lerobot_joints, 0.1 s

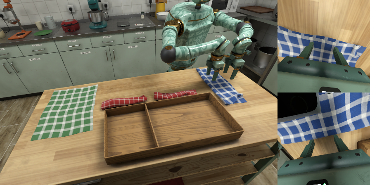R joints 91 52 -77 120 125 -118 46, 452 -219 67, 0 1 -100, 86 -51 -1, 65. L joints 99 -12 -86 61 122 -113 -11, 512 -117 66, -1 0 -100, 86 -51 -1, 67. Torso joints 228. Base. Camera 837 -1034 606, -65 43 -63, 59 81 -6
{"right_j1.pos": 90.6, "right_j2.pos": 52.4, "right_j3.pos": -77.1, "right_j4.pos": 119.6, "right_j5.pos": 125.1, "right_j6.pos": -117.9, "right_j7.pos": 46.2, "right_grip.pos": 59, "left_j1.pos": 99.2, "left_j2.pos": -12.0, "left_j3.pos": -86.5, "left_j4.pos": 60.7, "left_j5.pos": 122.1, "left_j6.pos": -112.7, "left_j7.pos": -11.3, "left_grip.pos": 60, "t1.pos": 227.9, "forward.pos": 0.0, "left.pos": 0.0, "turn_left.pos": 0.0}

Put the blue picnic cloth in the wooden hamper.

{"right_j1.pos": 88.8, "right_j2.pos": 51.9, "right_j3.pos": -77.3, "right_j4.pos": 119.1, "right_j5.pos": 122.6, "right_j6.pos": -117.2, "right_j7.pos": 45.1, "right_grip.pos": 59, "left_j1.pos": 97.5, "left_j2.pos": -11.7, "left_j3.pos": -86.7, "left_j4.pos": 60.8, "left_j5.pos": 119.9, "left_j6.pos": -110.9, "left_j7.pos": -11.9, "left_grip.pos": 60, "t1.pos": 227.9, "forward.pos": -0.1, "left.pos": 0.0, "turn_left.pos": 0.0}
